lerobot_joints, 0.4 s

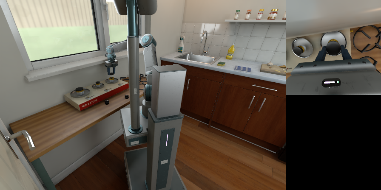R joints 17 41 64 91 -42 62 23, 578 240 158, 15 10 -98, 53 -85 -1, 47. Torso joints 429. Base. Camera -701 273 605, 85 -23 -48, -26 -97 0
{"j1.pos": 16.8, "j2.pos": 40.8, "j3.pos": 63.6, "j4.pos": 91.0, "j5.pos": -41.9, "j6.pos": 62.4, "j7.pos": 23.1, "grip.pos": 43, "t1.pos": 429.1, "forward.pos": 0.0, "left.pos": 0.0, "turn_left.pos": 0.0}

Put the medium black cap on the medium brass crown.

{"j1.pos": 16.6, "j2.pos": 41.1, "j3.pos": 63.0, "j4.pos": 91.6, "j5.pos": -42.2, "j6.pos": 61.6, "j7.pos": 23.4, "grip.pos": 36, "t1.pos": 429.0, "forward.pos": 0.1, "left.pos": 0.0, "turn_left.pos": 0.0}
